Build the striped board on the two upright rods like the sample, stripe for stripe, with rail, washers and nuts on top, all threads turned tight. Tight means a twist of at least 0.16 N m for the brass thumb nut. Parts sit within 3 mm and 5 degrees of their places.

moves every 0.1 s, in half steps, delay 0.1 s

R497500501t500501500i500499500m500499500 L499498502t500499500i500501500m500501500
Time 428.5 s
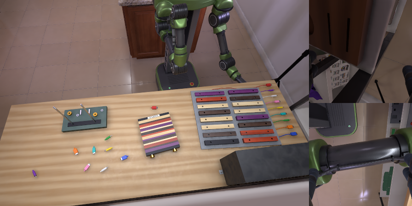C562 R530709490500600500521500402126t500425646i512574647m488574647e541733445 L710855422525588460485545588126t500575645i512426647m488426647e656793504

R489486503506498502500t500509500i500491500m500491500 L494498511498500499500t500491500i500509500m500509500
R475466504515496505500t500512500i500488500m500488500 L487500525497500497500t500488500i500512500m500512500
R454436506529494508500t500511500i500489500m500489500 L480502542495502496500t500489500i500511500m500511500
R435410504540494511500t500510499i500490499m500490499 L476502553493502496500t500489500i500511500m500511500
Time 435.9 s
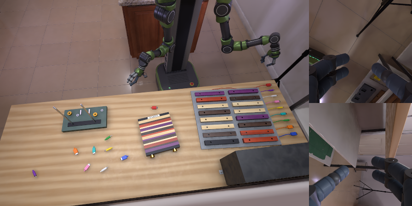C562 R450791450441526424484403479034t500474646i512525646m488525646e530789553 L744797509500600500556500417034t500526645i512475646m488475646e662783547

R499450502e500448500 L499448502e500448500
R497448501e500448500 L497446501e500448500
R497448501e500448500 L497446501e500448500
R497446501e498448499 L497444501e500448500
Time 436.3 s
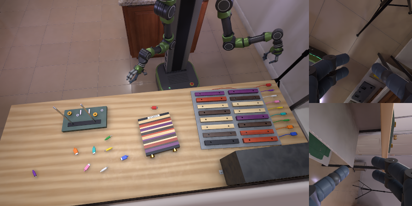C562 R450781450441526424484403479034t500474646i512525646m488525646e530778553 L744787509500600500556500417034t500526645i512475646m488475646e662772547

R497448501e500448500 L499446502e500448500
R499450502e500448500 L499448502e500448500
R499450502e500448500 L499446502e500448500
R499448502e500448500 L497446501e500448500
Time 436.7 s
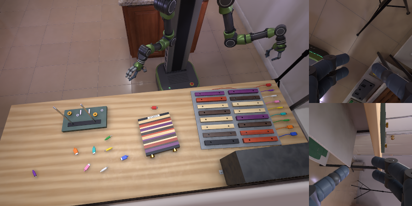C562 R450773450441526424484403479034t500474646i512525646m488525646e530771553 L744779509500600500556500417034t500526645i512475646m488475646e662765547

R497448501e500448500 L497446501e500448500
R497450501e500448500 L497448501e500448500
R497448501e500448500 L497446501e500448500
R497448501e500448500 L497446501e500448500
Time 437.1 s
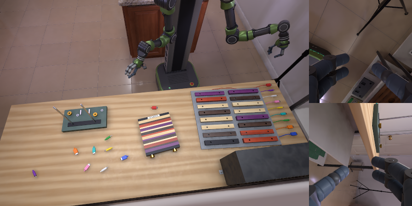C562 R450764450441526424484403479034t500474646i512525646m488525646e530762553 L744770509500600500556500417034t500526645i512475646m488475646e662756547

R499448502e500448500 L499446502e500448500
R499450502e500448500 L499448502e500448500
R499450502e500448500 L499448502e500448500
R497448503e500448500 L497446501e500448500
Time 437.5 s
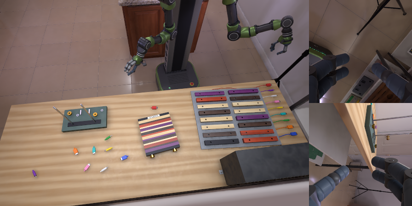C562 R450755450441526424484403479034t500474646i512525646m488525646e530753553 L744761509500600500556500417034t500526645i512475646m488475646e662747547

R497450503e500448500 L497448501e500448500
R497454503e501448503 L497452501e497450501
R497462501e503448503 L497460503e495452503
R497470501e501460503 L497470503e496462501
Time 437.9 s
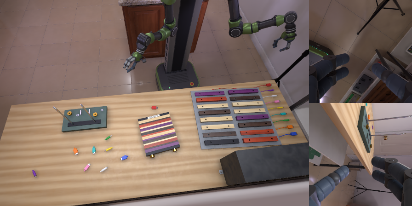C562 R450747450441526424484403479034t500474646i512525646m488525646e530744553 L744752509500600500556500417034t500526645i512475646m488475646e662738547

R499482502e501476503 L497480501e497476501
hold
L497494501
hold
